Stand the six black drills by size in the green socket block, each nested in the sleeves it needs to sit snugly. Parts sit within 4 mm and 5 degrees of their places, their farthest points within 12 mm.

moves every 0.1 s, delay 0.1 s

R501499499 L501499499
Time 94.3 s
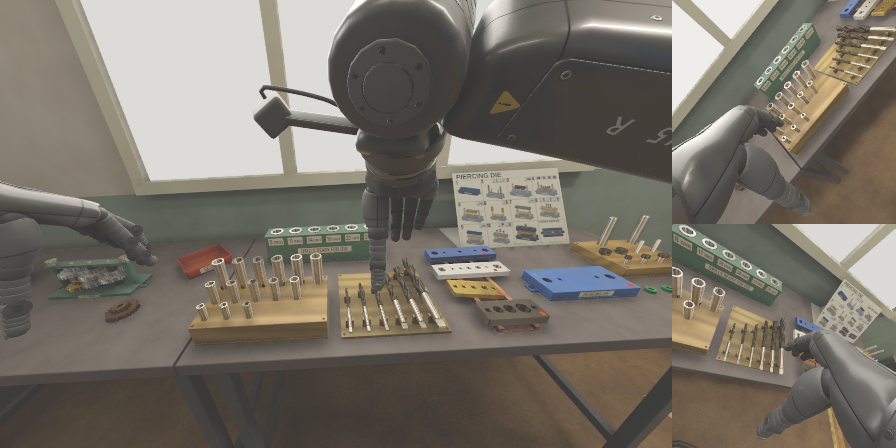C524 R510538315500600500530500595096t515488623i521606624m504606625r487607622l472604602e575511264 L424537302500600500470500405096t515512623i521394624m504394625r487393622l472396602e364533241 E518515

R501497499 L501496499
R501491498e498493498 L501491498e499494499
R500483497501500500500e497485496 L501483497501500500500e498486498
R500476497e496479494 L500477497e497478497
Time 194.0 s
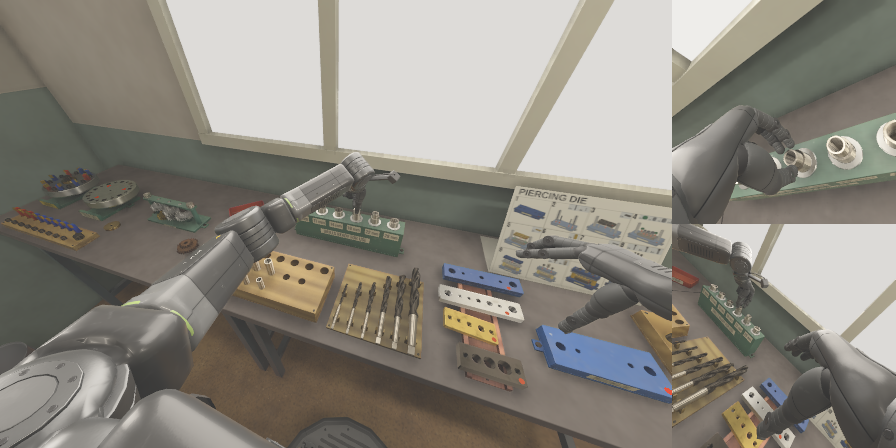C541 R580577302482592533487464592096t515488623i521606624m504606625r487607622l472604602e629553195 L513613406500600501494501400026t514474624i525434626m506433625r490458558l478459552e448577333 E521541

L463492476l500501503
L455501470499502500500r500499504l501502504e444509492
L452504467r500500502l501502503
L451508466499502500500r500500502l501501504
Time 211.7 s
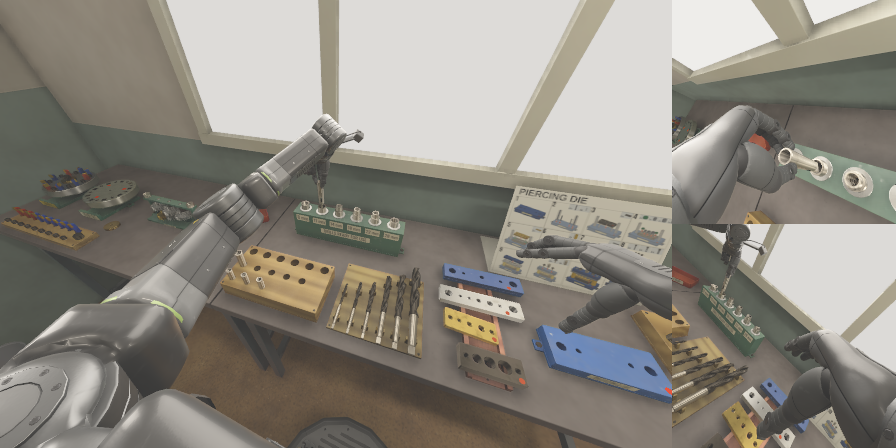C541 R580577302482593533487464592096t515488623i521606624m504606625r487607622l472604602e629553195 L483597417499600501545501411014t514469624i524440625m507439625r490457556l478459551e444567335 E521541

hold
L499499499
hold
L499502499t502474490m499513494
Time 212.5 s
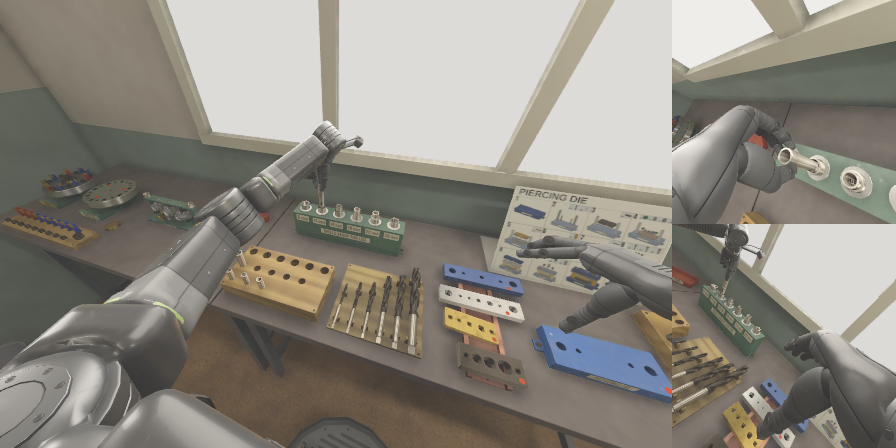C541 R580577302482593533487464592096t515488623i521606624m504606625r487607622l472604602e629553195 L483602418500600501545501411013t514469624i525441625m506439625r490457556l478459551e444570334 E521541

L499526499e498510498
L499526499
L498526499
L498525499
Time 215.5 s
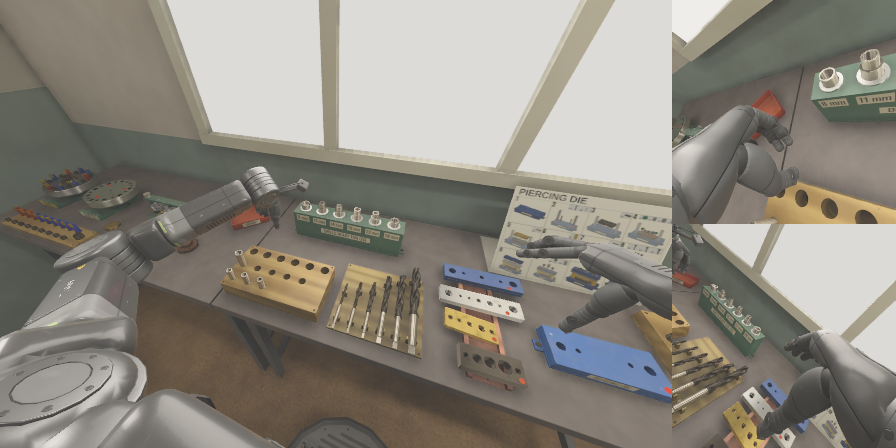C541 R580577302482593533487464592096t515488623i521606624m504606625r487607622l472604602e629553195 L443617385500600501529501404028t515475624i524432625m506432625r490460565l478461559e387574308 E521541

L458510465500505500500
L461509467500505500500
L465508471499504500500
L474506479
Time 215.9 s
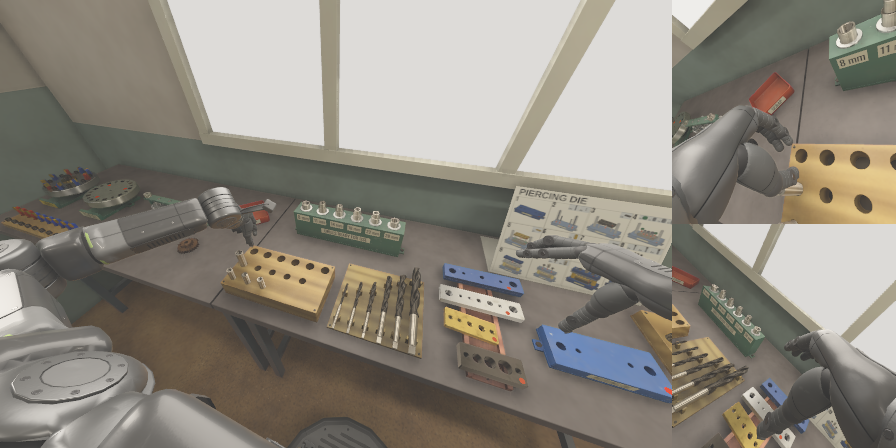C541 R580577302482593533487464592096t515488623i521606624m504606625r487607622l472604602e630553195 L427621372500600501522501402028t515475624i524432625m506432625r490459566l478461559e374560292 E521541

L484504487
L492502494
hold
hold
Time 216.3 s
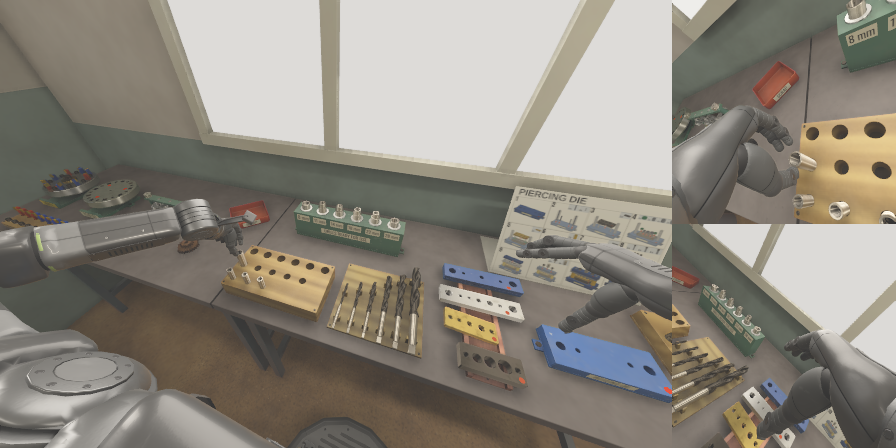C541 R580577302482593533487464592096t515488623i521606624m504606625r487607622l472604602e630553195 L421623367500600500521500402028t515475624i524432625m506432625r490459566l478461559e371554288 E521541

hold
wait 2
L502499501
L502500502
hold
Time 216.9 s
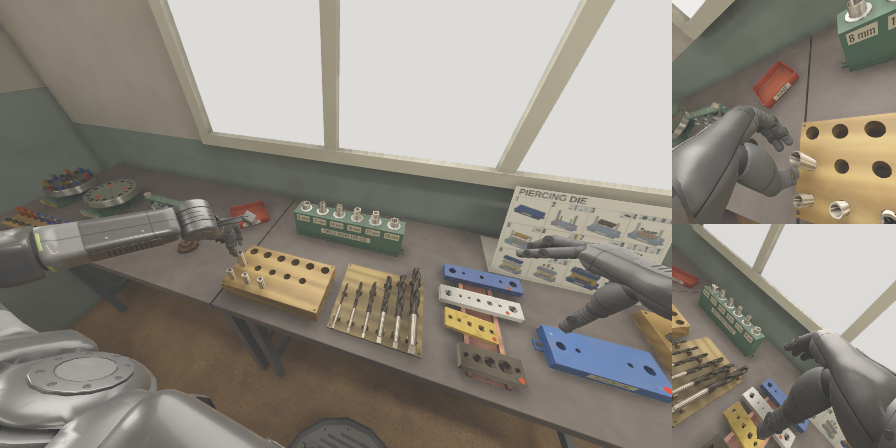C541 R580577302482593533487464592096t515488623i521606624m504606625r487607622l472604602e630553195 L421623367500600500521500402028t515475624i524432625m506432625r490459566l478461559e372555289 E521541

hold
hold
L501505500
L501511500500501500500t500498500i500503500m500503500
L500516499t500496500i500505500m500505500
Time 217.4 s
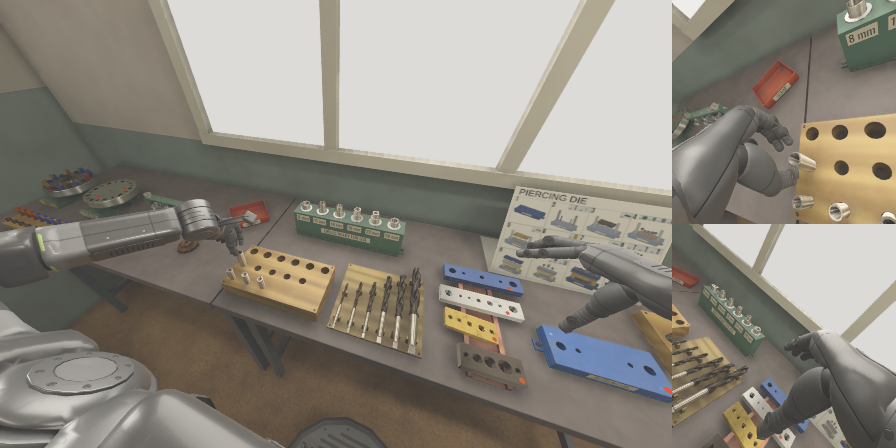C541 R580577302482593533487464592096t515488623i521606624m504606625r487607622l472604602e630553195 L421625368500600500521500402028t515475624i524432625m506432625r490459566l478461559e372556289 E521541

L500515500i500505500m500505500
L500509500t500496500i500506500m500505500
Lt500496500i500506500m500505500
Li500506500m500505500
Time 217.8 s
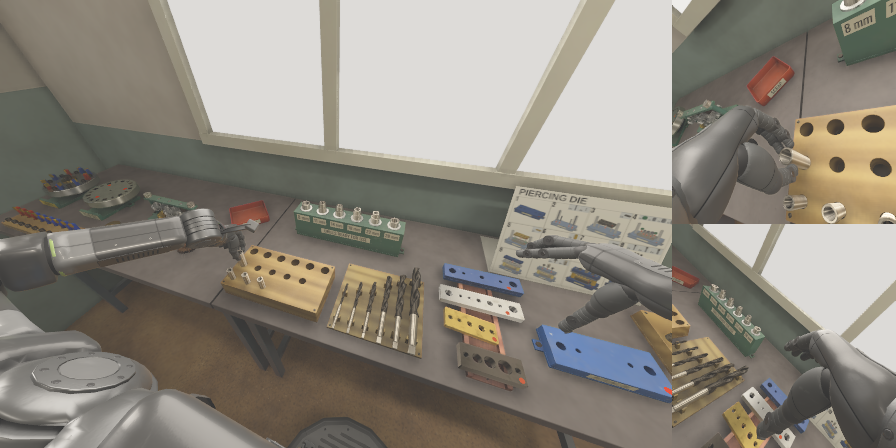C541 R580577302482593533487464592096t515488623i521606624m504606625r487607622l472604602e630553195 L421630367500600500520500402018t515471624i524438626m506438625r490459566l478461559e372557290 E521541

Lt501497499i499502499m500502499
Lt501488497i498505498m500504498r500500498l500500499
Lt502480494i498508497m500507496r500500497l501500497
Lt502479493i498510496m500509496
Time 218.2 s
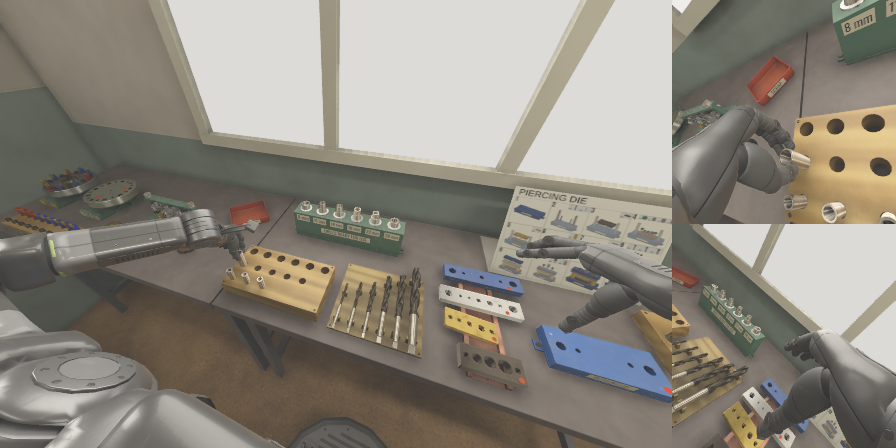C541 R580577302482593533487464592096t515488623i521606624m504606625r487607622l472604602e630553195 L421630367500600500520500402016t515470624i524439626m506439625r490459565l478461559e372557290 E521541

L501496500t502479493i498512496m499510496r500500497
L501490500m499511496r500500497l501500498
L501478501l500500498
L500464501r499500497l500500498
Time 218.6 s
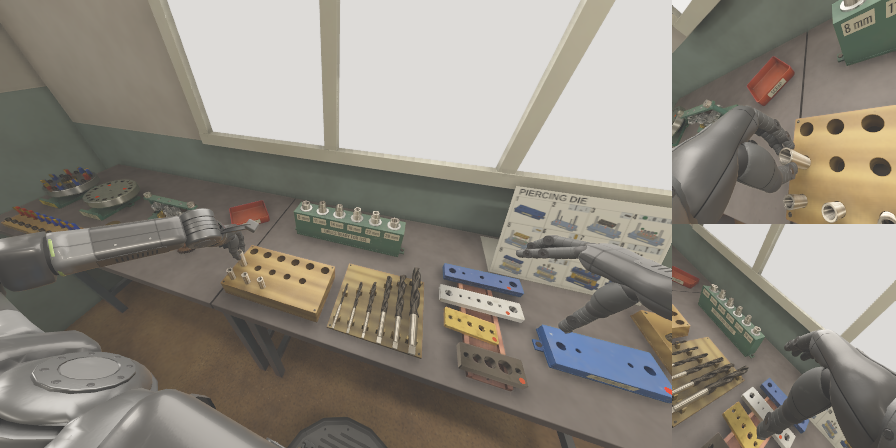C541 R580577302482593533487464592096t515488623i521606624m504606625r487607622l472604602e630553195 L421628367500600500520500402014t515469624i524440626m506440625r491460561l479461556e372556289 E521541

L502452502l500500498
L506445505m500510495r500499497l500499498
L512447514
L521454525500500500500
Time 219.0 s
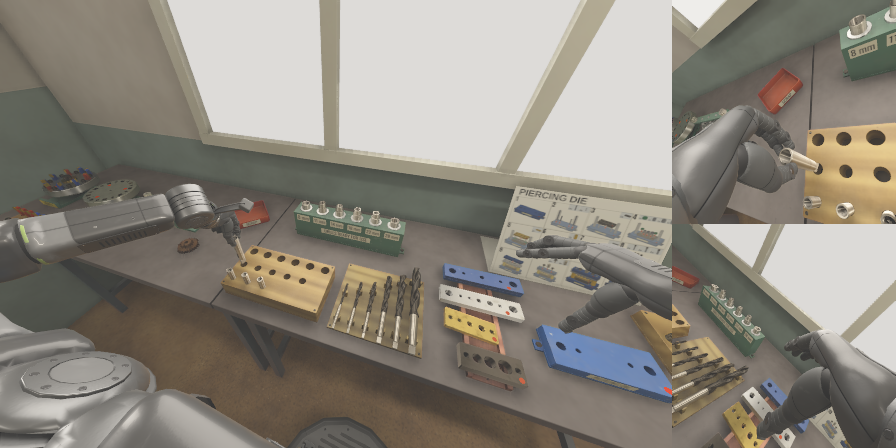C541 R580576302482593533487464592096t515488623i521606624m504606625r487607622l472604602e630553195 L422609369500600500520500402014t515469624i523440626m506440625r490459558l479460553e372554290 E521541

L529465533r500499498l500499498e526535542
L534473540e536536549
L537479543
L538486543t501479493r499499499l500499500
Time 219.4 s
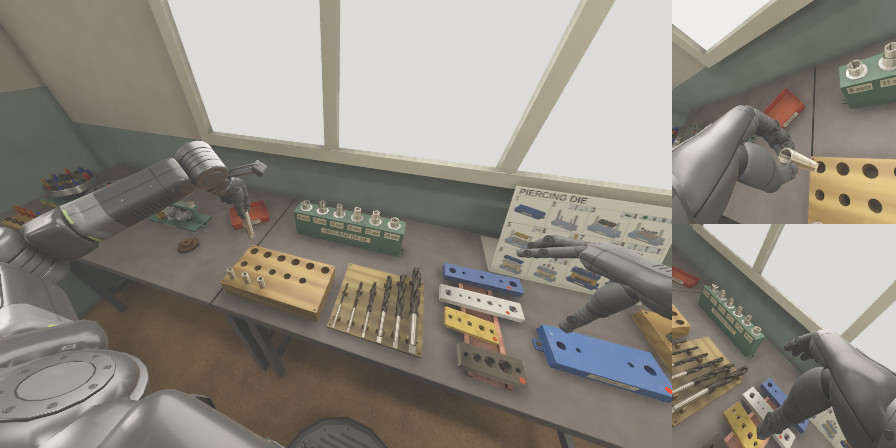C541 R580576302482593533487464592096t515488623i521606624m504606625r487607622l472604602e630553195 L433595382500600500520500402014t515469624i523440626m506440625r490458556l478459551e385568307 E521541

L537490543
L538493544
L538495544502500500500
L538498544
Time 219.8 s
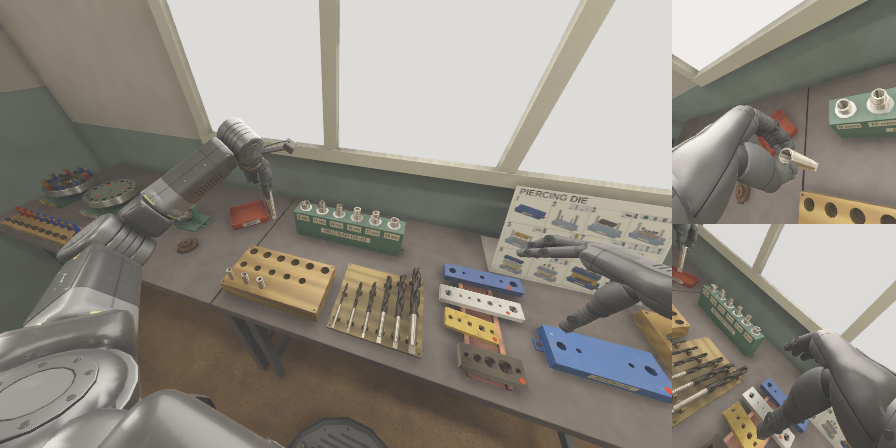C541 R580576302482593533487464592096t515488623i521606624m504606625r487607622l472604602e630553195 L448592400500600499520499402014t515469624i523440626m506440625r490458556l478458551e405572323 E521541

L535499541
L531500537
L525500531
L519501524
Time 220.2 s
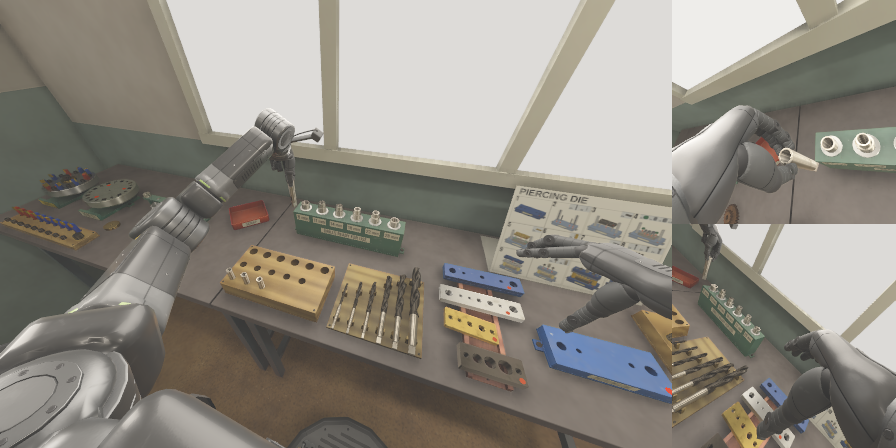C541 R580576302482593533487464592096t515488623i521606624m504606625r487607622l472604602e629553195 L462592416500600500520500402014t515469624i523440626m506440625r490458556l478458551e424569331 E521541

L514502517
L509504512
L505503507
hold
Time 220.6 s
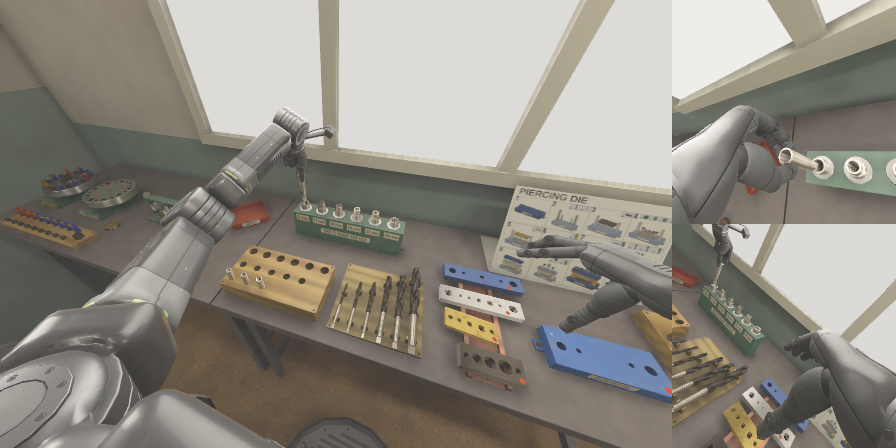C541 R580576302482593533487464592096t515488623i521606624m504606625r487607622l472604602e629553195 L468593422500600500520500402014t515469624i523440626m506440625r490458556l478458551e432567334 E521541

hold
hold
hold
L499499499
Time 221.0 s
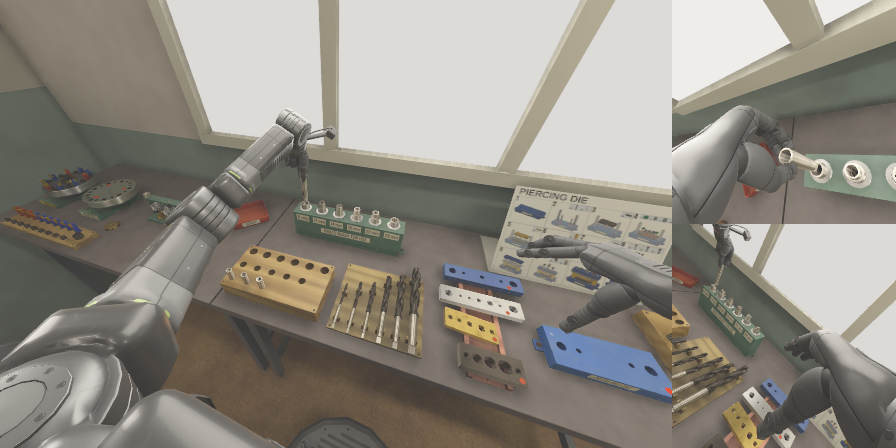C541 R580576302482593533487464592096t515488623i521606624m504606625r487607622l472604602e629553195 L468594423500600501520501402014t515469624i523440626m506440625r490458556l478458551e432567334 E521541

L498499499
hold
hold
L499498498
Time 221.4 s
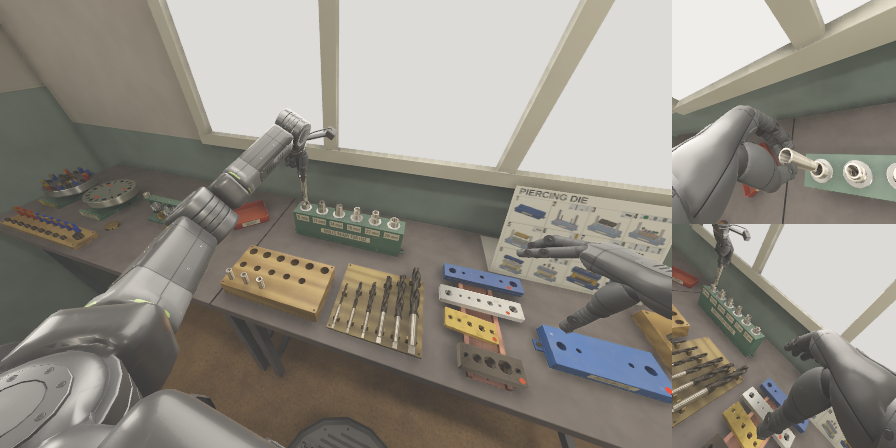C541 R580576302482593533487464592096t515488623i521606624m504606625r487607622l472604602e629553195 L468594423500600501520501402014t515469624i523440626m506440625r490458556l478458551e432568333 E521541

hold
hold
L500501499t502477491i498512496r500499500
L500505499499500500500t502475491m499511495e499499499
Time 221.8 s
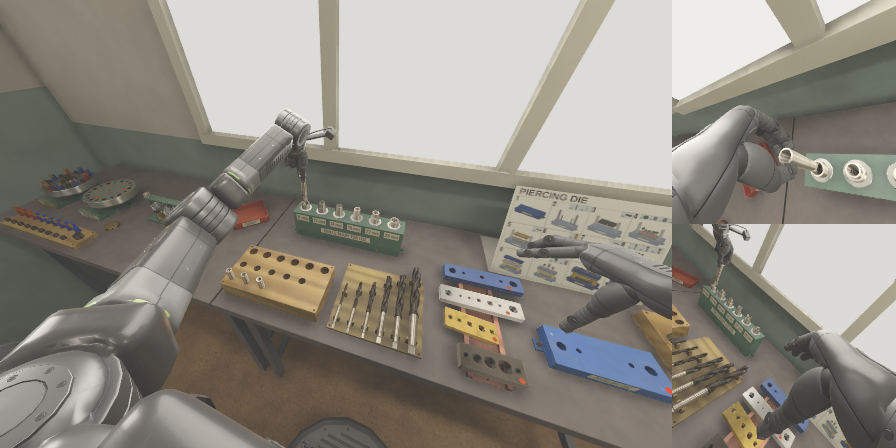C541 R580576302482593533487464592096t515488623i521606624m504606625r487607622l472604602e629553195 L467594423500600501520501402014t515469624i523440626m506440625r490458556l478458551e432568333 E521541

L499507499i498513495
L499506499
hold
hold
